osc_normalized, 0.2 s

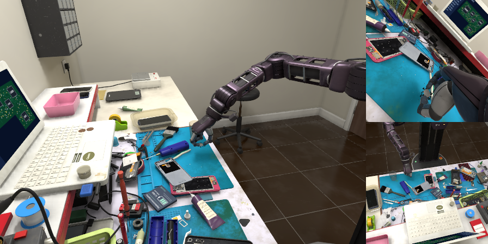R 503 -362 809, 0 0 -100, 100 9 0, 10, tips 14 23 91, 15 53 92, 6 37 55, -8 34 49, -18 34 44. Camera 718 367 1281, -18 -88 -44, -98 21 -3

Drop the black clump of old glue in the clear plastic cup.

[-0.026, -0.222, 0.147, 0.000, 0.000, 0.000, 1.00, 0.000, 0.000, 0.000, 0.000, 0.000, 0.000, 0.000, 0.000, 0.000, 0.001, 0.011, -0.010, -0.001, 0.006, -0.005]
